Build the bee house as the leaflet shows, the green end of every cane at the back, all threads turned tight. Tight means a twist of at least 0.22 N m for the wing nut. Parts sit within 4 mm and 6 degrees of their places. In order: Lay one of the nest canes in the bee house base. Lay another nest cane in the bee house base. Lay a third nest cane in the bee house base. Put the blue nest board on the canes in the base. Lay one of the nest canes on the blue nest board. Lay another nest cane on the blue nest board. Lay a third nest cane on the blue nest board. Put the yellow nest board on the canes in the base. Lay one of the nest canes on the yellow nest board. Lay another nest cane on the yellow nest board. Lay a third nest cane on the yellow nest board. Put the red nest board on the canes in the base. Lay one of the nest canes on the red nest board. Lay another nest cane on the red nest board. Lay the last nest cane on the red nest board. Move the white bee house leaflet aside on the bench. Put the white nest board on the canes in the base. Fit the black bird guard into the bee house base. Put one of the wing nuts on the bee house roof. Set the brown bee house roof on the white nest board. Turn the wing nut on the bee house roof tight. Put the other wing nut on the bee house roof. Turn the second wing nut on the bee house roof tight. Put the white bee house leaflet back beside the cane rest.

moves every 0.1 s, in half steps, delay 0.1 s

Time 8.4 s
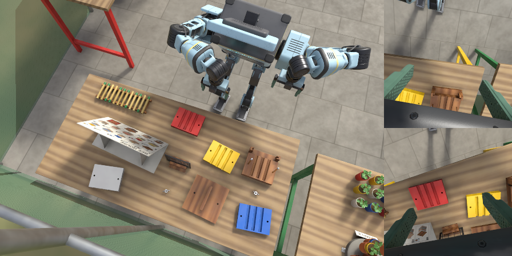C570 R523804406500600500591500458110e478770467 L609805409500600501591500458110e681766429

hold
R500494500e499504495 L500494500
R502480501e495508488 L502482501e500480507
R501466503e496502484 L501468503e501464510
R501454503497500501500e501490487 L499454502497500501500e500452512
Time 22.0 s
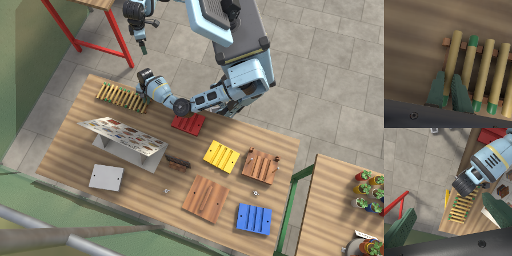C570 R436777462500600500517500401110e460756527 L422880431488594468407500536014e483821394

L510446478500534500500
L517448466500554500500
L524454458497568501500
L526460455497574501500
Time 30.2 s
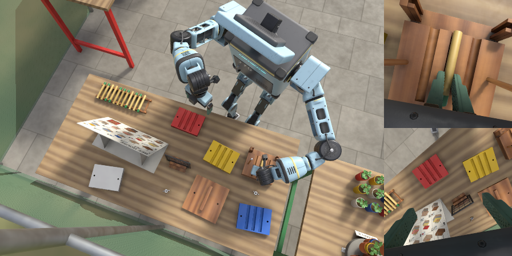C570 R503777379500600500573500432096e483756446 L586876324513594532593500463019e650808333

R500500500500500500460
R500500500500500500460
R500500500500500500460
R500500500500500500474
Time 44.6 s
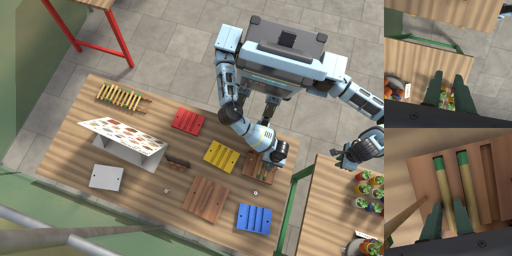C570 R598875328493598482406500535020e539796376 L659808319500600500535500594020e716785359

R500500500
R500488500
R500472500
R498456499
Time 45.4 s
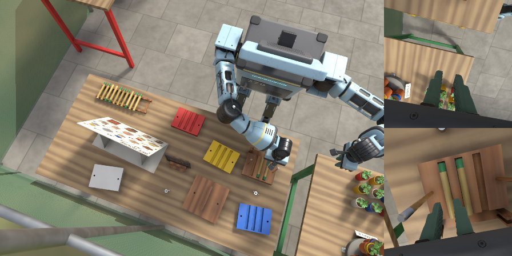C570 R597861328493598482406500535020e537788375 L659808319500600500535500594020e716785359

R498422499
R491420504 L499502502
R479424513504502498500 L498504503
R449454528509502496500 L493512508498504499500
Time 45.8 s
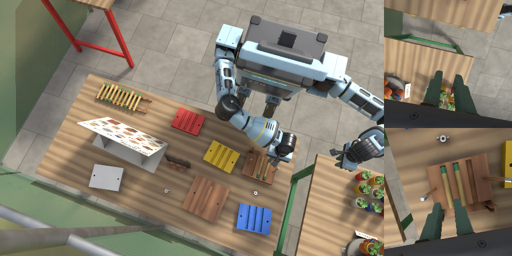C570 R596844329493598482406500535020e534779376 L659809319500600500535500594020e716785359

R420486544512500495500 L489520512499506497500
R406502552514500496500 L485522514501506498500
R405506554515500495500 L487522515500508500500
R407510553515502495500e402500534 L489522515498508499500
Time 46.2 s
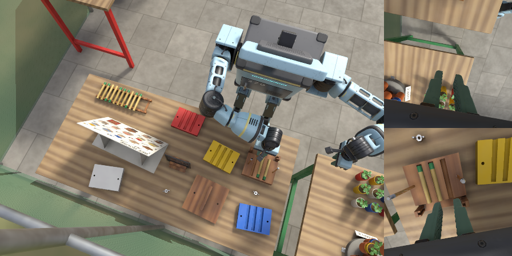C570 R579840338496599491407500536020e516775379 L656813321501600500539500592020e717786360

R407512553515502495500 L489522515498506499500
R406512552515500495500 L488522514501506498500
R406514552515500495500 L488524514501506498500
R407512550515502495500 L488522514500506500500
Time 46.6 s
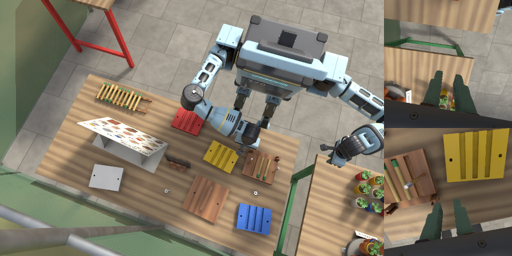C570 R558842350501600501407500536020e494776388 L654818325502600499544500590020e717787360

R407512550516502496500 L490522513500504500500
R406514547516500496500 L493524512500504500500
R404514546515500495500 L491524511
R404516546515502495500e441508567 L491524511500502500500
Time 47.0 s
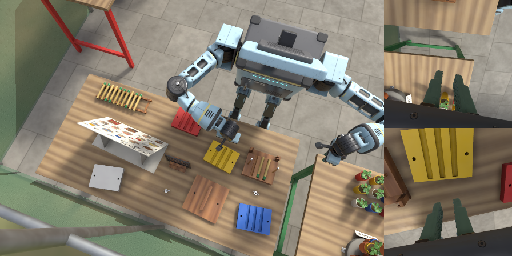C570 R537845360505599512407500537020e477780401 L652823328502600499547500589020e718788361

R405516545516502496500 L494524510
R404516542517502494500 L497524510
R404516539516504493500 L496524507500498500500
R404520539516504493500 L496528507500496500500
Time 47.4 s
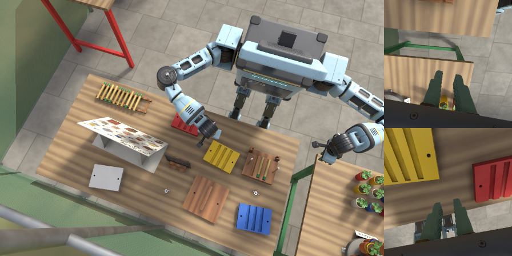C570 R515849370510597524408500539020e465782416 L650828330502600499547500588020e718790361

R403520537517502494500 L498528508500496500500
R404520535516502496500 L498526508500496500500
R404520535514502496500e483506541 L499526506500496500500
R404518539512502495500e484504544 L499528506502496501500
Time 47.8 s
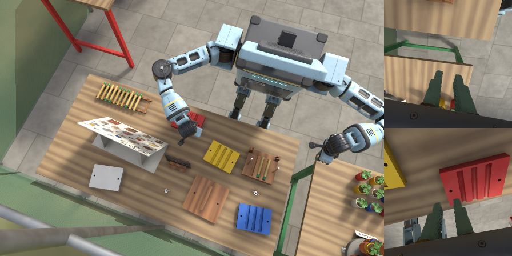C570 R494853378515593535409500541020e458786428 L650834331502600499544500590020e719791362

R403518541509500496500e487508543 L499528506502494501500
R404518542506500497500e489508540 L498526508
R404518542505500499500 L498526508499496502500
R405518545 L499528509
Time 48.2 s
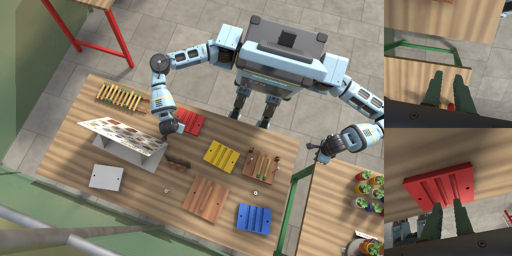C570 R469858388519589541409500541020e455788440 L649841333501600499541500591020e720793363

R407514546502498501500 L499526509500496500500
R406516547499498502500 L497528510
R405516549497498501500 L497528510500498500500
R407514550496496502500 L498528511502498501500
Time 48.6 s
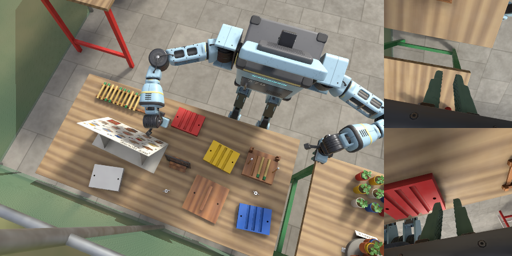C570 R451861397518589541409500541020e453790447 L649847335501600499539500592020e720794364

R409514549495496504500 L498526511502496501500
R409514549494496503500e499496530 L498526511
R408514551494496503500 L496528511499498502500
R407512550494496503500 L497528510499498502500
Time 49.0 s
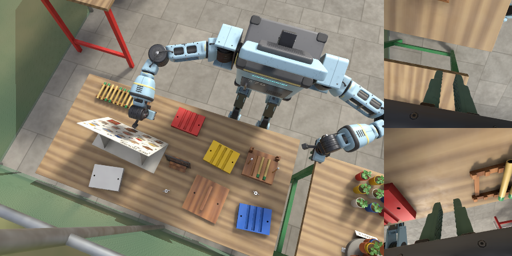C570 R428864410515592537407500538020e453790455 L648853338500600500537500593020e721796365

R408514551494496503500 L498528511500498500500
R415512548493496505500 L498524511500498500500
R425510542495496504500 L497522510500498500500
R444508530496498502500 L499516506500498500500
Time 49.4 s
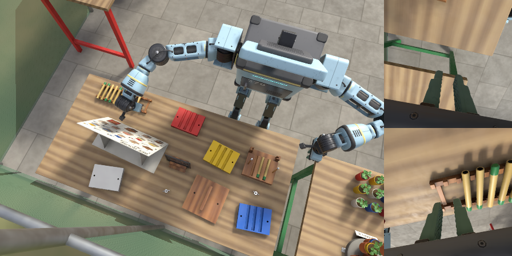C570 R411867419513593533407500536020e453792456 L648858340500600500535500594020e721797365

R464506519496498502500 L498510503
R483502509 L499506502
L500502500
hold
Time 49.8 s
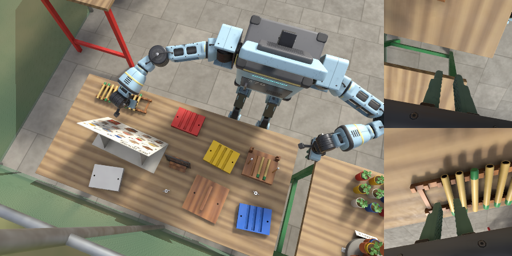C570 R404867423511594532406500534020e453793455 L648860341500600500535500594020e721798365

hold
R503512506
R506524517
R509540528501502498500
R510550531
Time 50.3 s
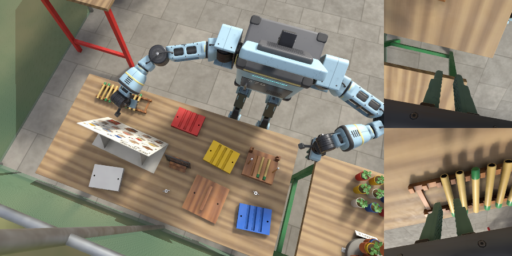C570 R405870425511594532406500534020e453794457 L648860341500600500535500594020e721798365

R506548522500502500500
R503534506
R500518500
R500506500
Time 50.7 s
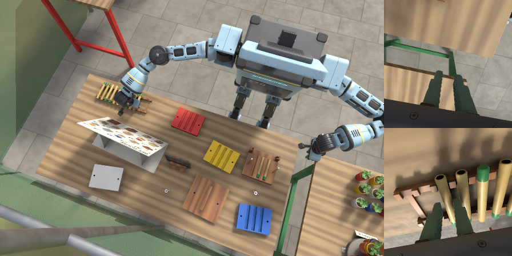C570 R406880429512594532407500536020e453797457 L648860341500600500535500594020e721798365

hold
hold
R500498500500500500480
hold
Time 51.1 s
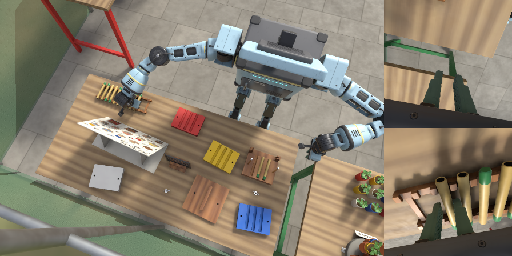C570 R406881429512594532407500536020e453797458 L648860341500600500535500594020e721798365

R500500500
hold
R500498500
R500486500
R504470498500498500500
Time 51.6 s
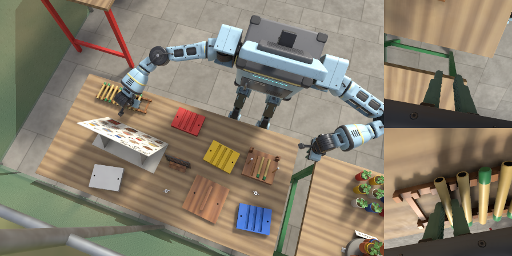C570 R406880429512594532407500536014e453797458 L648860341500600500535500594020e721798365

R522460485505488499500
R546456471511476497500
R566462457514466496500e499478502
R580470449516458496500
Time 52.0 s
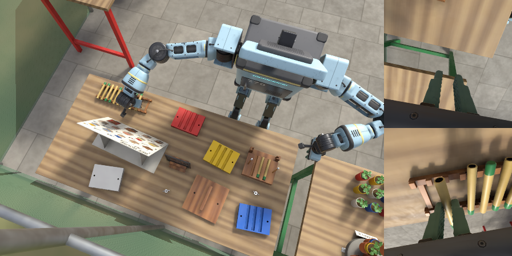C570 R411872426510593537404499527014e453793461 L648860341500600500535500594020e721798365

R584478447520456498500
R582480446520456498500
R583480444518456501500
R585480445515454502500
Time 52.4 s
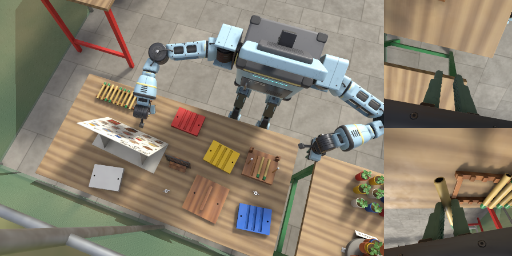C570 R429867415496586550400500494014e453791456 L648860341500600500535500594020e721798365

R585482445511454502500e505490447
R585480445508454502500
R585480448504452500500
R588480447501452498500
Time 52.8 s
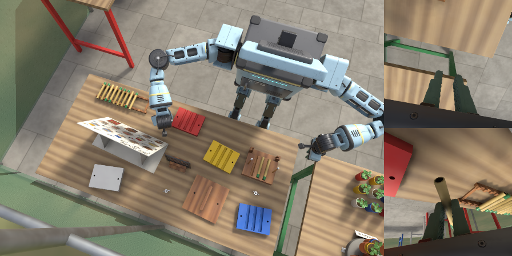C570 R448862402475581553409499459014e454789445 L648860341500600500535500594020e721798365

R588478447499452497500
R590478448496452495500e514484448
R592480449494452494500 Le501490498
R592478449495452493500
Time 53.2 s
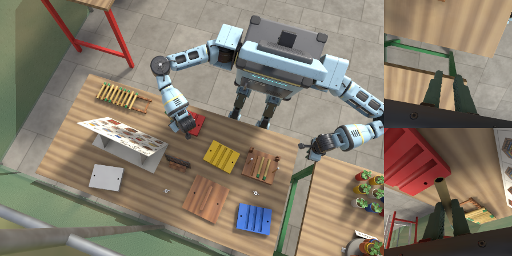C570 R471857389457583537434500425014e457786431 L648861341500600500535500594020e721797365

R593476447496450491500
R594478448498450492500e533468434
R594478448497452494500e540462431
R594476448497452494500e542472434
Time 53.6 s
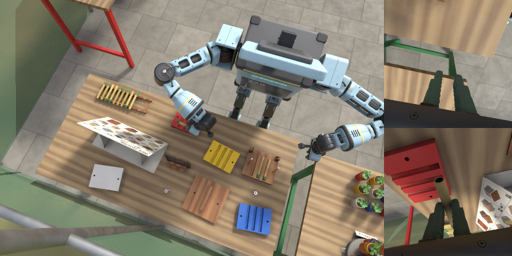C570 R489852380452586519463500407014e462782420 L648860341500600500535500594020e721796365

R594478448499452495500e546482436
R594476448500452496500e550484437
R595478446500452496500e553484440
R595480446501450494500e554486446
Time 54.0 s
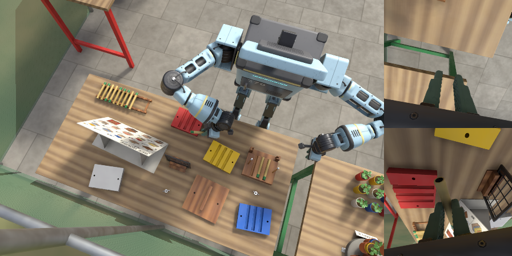C570 R510847368452588500499500400014e473777406 L648860341500600500535500594020e721796365

R596478445501450494500 L500498500
R597484447501450494500
R599484448501450494500
R597484447501452494500
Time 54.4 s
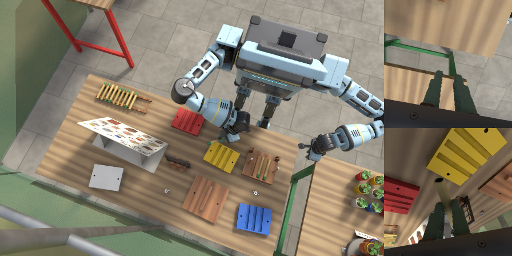C570 R535842355460590482542500409014e489774392 L648860341500600500535500594020e721796365

R598486446503450495500
R600488447503450495500
R601490449505450496500
R601492449506450494500
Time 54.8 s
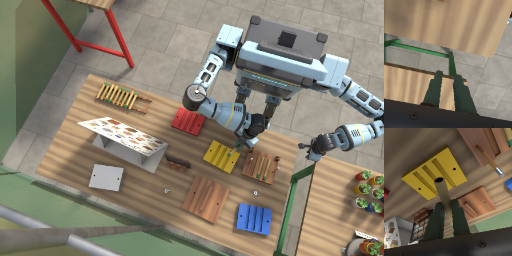C570 R557839343472592471572500431014e503774384 L648860341500600500535500594020e721796365

R601498449506450494500
R594510453505452496500
R562548469504468498500
R527584485501486498500e522540490
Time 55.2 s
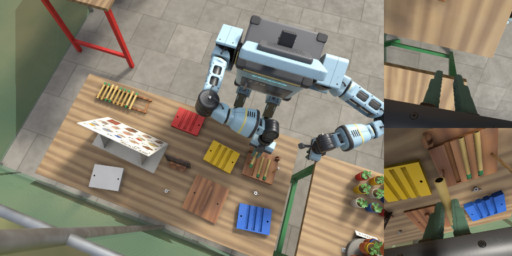C570 R576839334485594468591501458014e513776379 L648860341500600500535500594020e721796365

R505598496e511548493
R499590502
R499568502
R500542500
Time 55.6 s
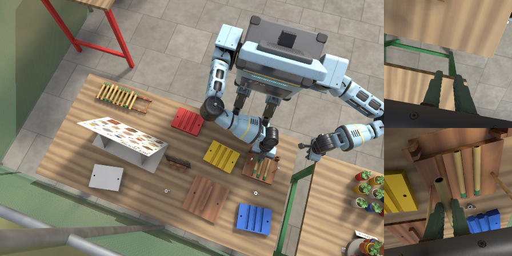C570 R580860332488594468593500464014e518788377 L648860341500600500535500594020e721796365

R499520502
hold
hold
hold
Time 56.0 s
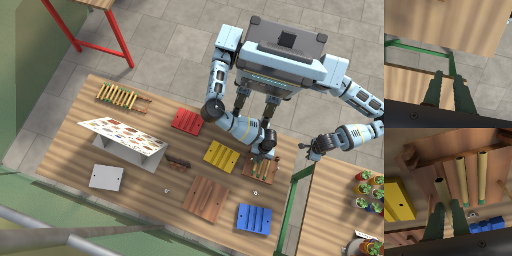C570 R580864332488594468593500464014e518790377 L648860341500600500535500594020e721796365

R500510500
R500522500
R499536502
R499544502
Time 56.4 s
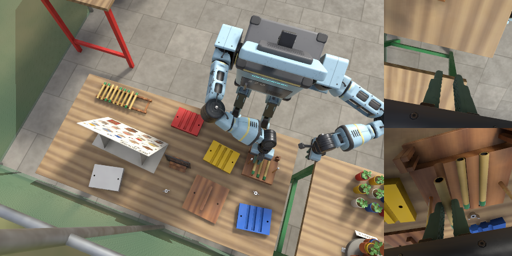C570 R580867332488594468593500464014e518793377 L648860341500600500535500594020e721796365

R499540502
R499528502
R500514500
hold
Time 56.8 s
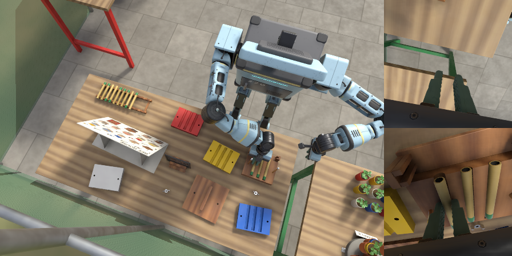C570 R579875332487594468593500464014e519796377 L648860341500600500535500594020e721796365

hold
R500500500
R500500500500498500510 L500500500500500500540
R500500500500498500506 L500500500500500500540
R500500500500500500500 L500500500500500500540
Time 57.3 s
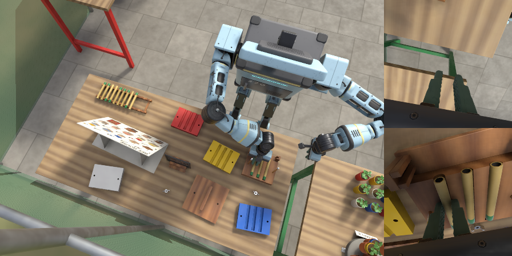C570 R580875332488594468593500464014e519796377 L648860341500600500535500594020e721796365

L500500500500500500527
hold
hold
R500498500
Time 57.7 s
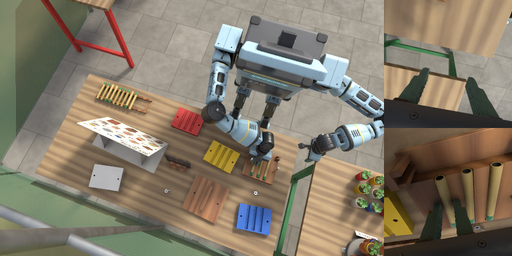C570 R580875332488594468593500464020e519796377 L648860341500600500535500594062e721796365

R500486500
R500472500
R500458500
R500446500
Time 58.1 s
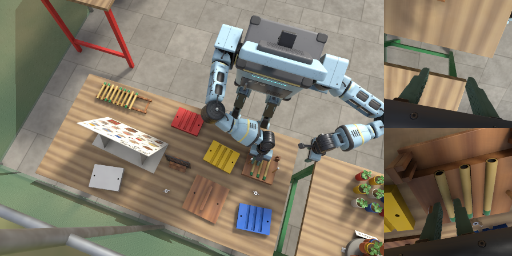C570 R580871332488594468593500464020e519794377 L648860341500600500535500594062e721796365

R500438500
R498434499
R500430500
R500424500
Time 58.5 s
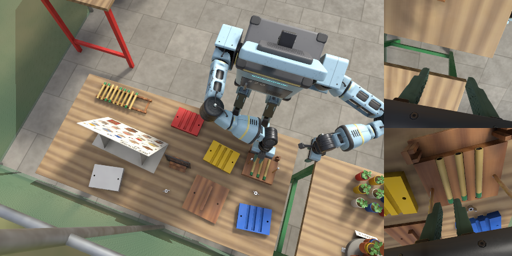C570 R579857332488594468593500465020e517787378 L648860341500600500535500594062e721796365

R496418502500502500500 L499498497
R484418507503506499500 L499492490499502497500
R451442520505520499500 L496472470497508494500
R419470537506532497500 L491452451496514491500
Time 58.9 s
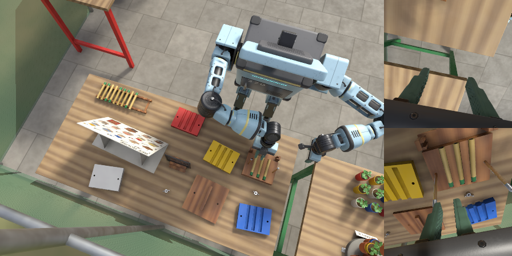C570 R577839334487594469592500461020e514777379 L648859339502600499536500593062e720797364

R403490544507538495500 L488444440495516488500
R401496544507540495500 L487442437494516487500
R402498545507540495500 L491446439494518487500
R404498546507538495500 L494450439493518489500
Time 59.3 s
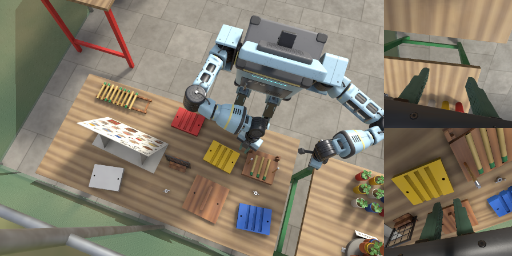C570 R553837344483596480575499433020e493775389 L645845324511599494549500587062e711795355

R404500546507538495500e424496556 L496458438493518492500
R405500545506538494500 L499468442495518493500
R414498541504536493500 L501478445497520494500
R424498537506532494500 L505488452496518495500
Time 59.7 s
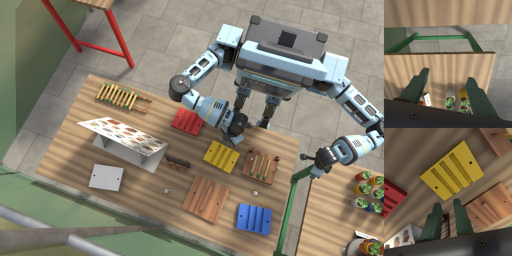C570 R535836353483598488555499417020e481774398 L645838313515598489560500580062e707793351

R443496527505524496500 L504494465497514498500
R465498517501514498500 L503500479498510499500
R484500507500508500500 L504500489
R496500502 L502500497
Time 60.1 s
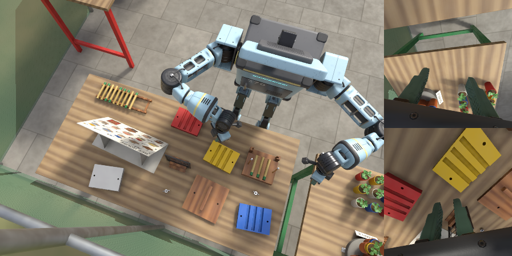C570 R524836358484598492542499409020e471776408 L645837306515598486567500574062e705793349

hold
hold
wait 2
Le503486502
Le503472502
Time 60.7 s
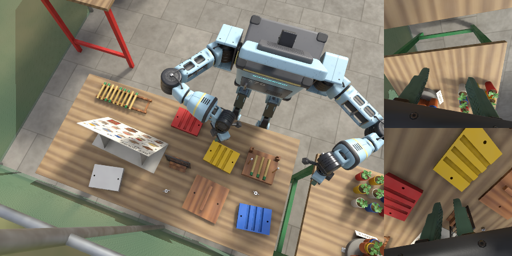C570 R524836358484598492541500409020e471775409 L645837306515598486567500574062e705792349

Le503466502
Le503468502
Le502468501
Le501464503
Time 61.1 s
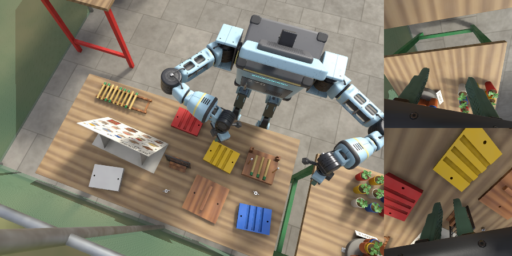C570 R524836358484598493541500409020e471776409 L646837306516598486567500574062e706785349

Le501468503
Le499470502
L499504502502500501500e497472501
Re501492503 Le496464502
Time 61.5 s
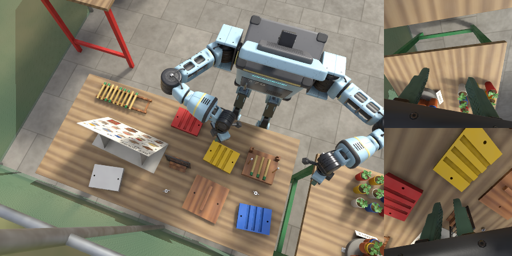C570 R524836358484598493541500409020e470776408 L646837306516598486567500574062e705778350

Le494462503
Le494462503
Le492466502
L498498499
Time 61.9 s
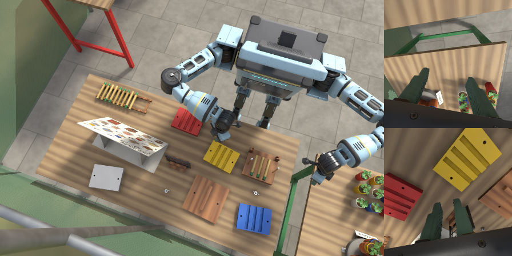C570 R524836359484598493541500409020e471776409 L646838306515598487567500574062e704770350

hold
hold
hold
hold
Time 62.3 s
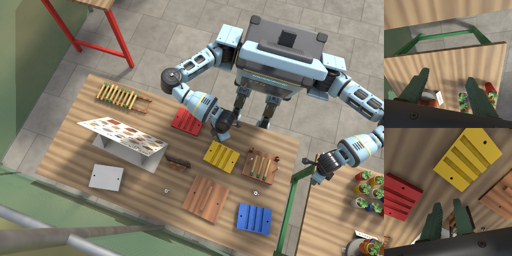C570 R524836358484598492541500409020e471775409 L646837306515598486567500574062e704769351

hold
B501499495
B504497483
B507494467
B510491453
